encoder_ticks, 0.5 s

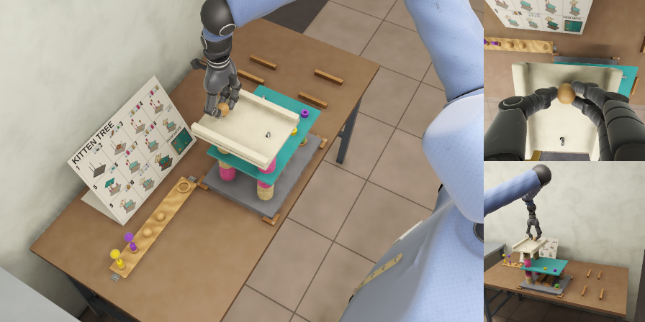R joints 118 31 -127 103 -65 18 -122, 781 -197 389, -1 0 -100, 16 -99 0, 21, tips 0 -22 176, 15 21 177, -15 23 177. Torso joints 793. Base. Camera 112 475 1501, 37 -42 -83, -76 -65 -1
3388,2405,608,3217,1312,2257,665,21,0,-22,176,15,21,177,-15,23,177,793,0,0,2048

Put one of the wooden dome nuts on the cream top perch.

3361,2414,637,3216,1289,2232,659,6,0,-11,172,15,12,174,-15,12,174,794,0,0,2048
